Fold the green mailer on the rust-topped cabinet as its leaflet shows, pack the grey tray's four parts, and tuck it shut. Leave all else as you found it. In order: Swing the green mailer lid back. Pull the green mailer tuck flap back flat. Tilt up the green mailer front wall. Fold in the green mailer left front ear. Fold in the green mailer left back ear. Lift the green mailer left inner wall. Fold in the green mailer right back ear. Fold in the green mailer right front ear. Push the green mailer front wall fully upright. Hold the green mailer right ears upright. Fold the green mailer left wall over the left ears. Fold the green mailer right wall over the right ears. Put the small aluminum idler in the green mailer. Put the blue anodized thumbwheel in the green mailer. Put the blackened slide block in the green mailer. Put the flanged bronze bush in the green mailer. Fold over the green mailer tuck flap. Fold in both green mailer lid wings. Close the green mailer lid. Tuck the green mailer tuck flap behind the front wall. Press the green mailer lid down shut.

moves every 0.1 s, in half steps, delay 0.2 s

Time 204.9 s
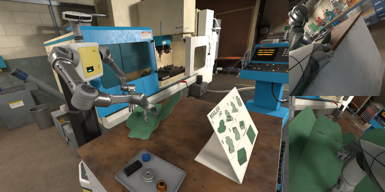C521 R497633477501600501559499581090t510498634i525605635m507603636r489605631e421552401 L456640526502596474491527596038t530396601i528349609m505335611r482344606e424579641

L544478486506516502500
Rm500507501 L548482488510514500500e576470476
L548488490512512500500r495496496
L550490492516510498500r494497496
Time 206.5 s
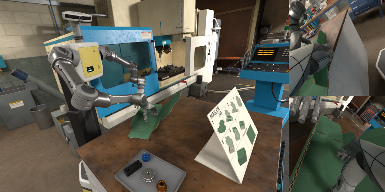C521 R497633477502600501559498580090t510498633i525605635m506604635r489605631e421553401 L473630537500600495517505598038t530396601i528348609m505335611r477341601e454556643

L511510592508516500500r504501503
L512506560
hold
Rt500499500 Lr501500500
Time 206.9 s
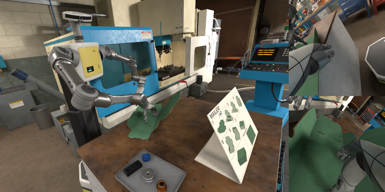C521 R497633477502600501559499580090t510498634i525605635m506604635r489605631e421552401 L473632555500600498526501597038t530396601i528348609m505335611r478344605e453542653

Rm501508501
Rt500498500 L504502500
L528516496502502500500
L554528492
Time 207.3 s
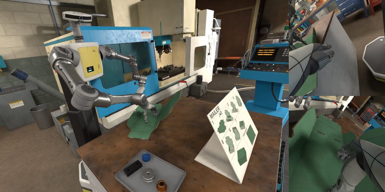C521 R497633477502600501559498580090t510498634i525605635m506604635r489605631e421552401 L474633560500600500528500596038t530396601i528348609m505335611r481344606e453540653

Rm500508501 L562516486
L558496480
L552484474
Rm500509501 L548484468
